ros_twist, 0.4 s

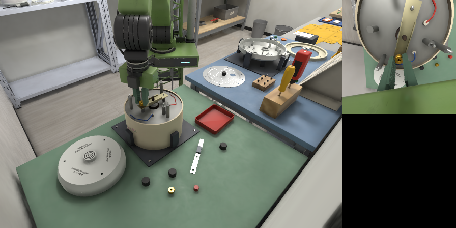R 793 -83 152, 0 0 -100, 41 91 0, 18. Base. Camera 1347 -14 585, -75 4 -66, 5 100 0

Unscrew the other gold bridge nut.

twist: {linear: {x: 0.000, y: 0.000, z: 0.001}, angular: {x: 0.00, y: 0.00, z: 0.05}}
gripper: {position: 0.028}
cmd_vel: {linear: {x: 0.000, y: 0.000}, angular: {z: 0.000}}
